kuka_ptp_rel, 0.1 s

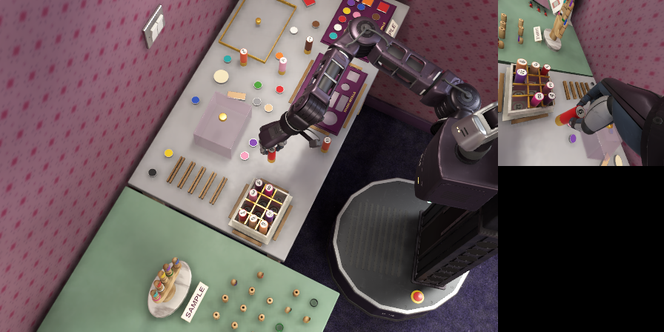R joints 99 27 -90 102 -109 67 -130, 528 23 177, 0 0 -100, 87 50 0, 11, tips 13 22 104, 13 53 105, 5 36 57, -8 35 51, -18 34 46. Torso joints 545. Base. Camera 474 688 1801, 6 -35 -94, -98 -21 2

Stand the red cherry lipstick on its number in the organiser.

PTP_REL {A1 0.01, A2 -3.73, A3 0.00, A4 -2.41, A5 -0.47, A6 0.44, A7 1.35}
GRIP(0.0)
